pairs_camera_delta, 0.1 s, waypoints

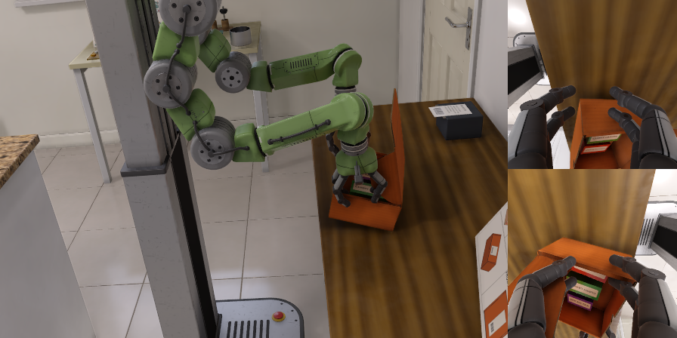R 257 63 1375, 20 74 64, -98 13 15, 48, tips 18 -31 145, 18 33 146, -18 33 147, -18 -33 147. L 271 -57 1629, 9 95 29, 99 -7 -11, 49, tips 19 33 147, 18 -32 147, -18 -35 147, -18 33 147. Base. Camera 849, -11 -87 -49

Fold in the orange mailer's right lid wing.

R: position x=-1 y=+18 z=+12 rotation rx=+0.8 ry=-2.8 rz=+3.9 grip=+3 thumb thumb_x=+1 thumb_y=-2 thumb_z=+2 index index_x=+0 index_y=+0 index_z=+0 middle middle_x=+0 middle_y=+0 middle_z=+0 ring ring_x=+0 ring_y=+0 ring_z=+0 | L: position x=+2 y=-4 z=-1 rotation rx=+0.4 ry=+0.0 rz=+0.0 grip=-5 thumb thumb_x=+0 thumb_y=-3 thumb_z=+0 index index_x=+0 index_y=+4 index_z=+0 middle middle_x=+0 middle_y=+5 middle_z=+0 ring ring_x=+0 ring_y=-3 ring_z=+0 | base forward=+0 left=+0 turn_left=+0.0
